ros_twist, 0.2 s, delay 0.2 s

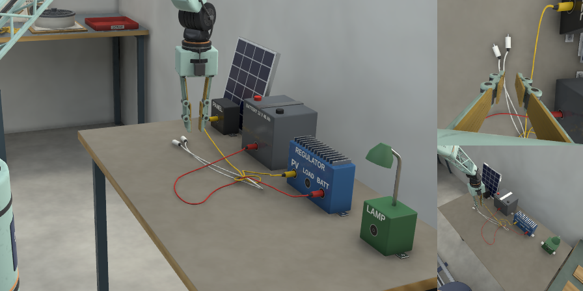R 761 421 892, 0 -1 -100, 98 -20 0, 28. Camera -2 -1384 1552, 40 85 -35, 91 -41 3

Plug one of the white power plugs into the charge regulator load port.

twist: {linear: {x: -0.044, y: 0.076, z: -0.034}, angular: {x: -0.03, y: -0.01, z: 0.70}}
gripper: {position: 0.028}
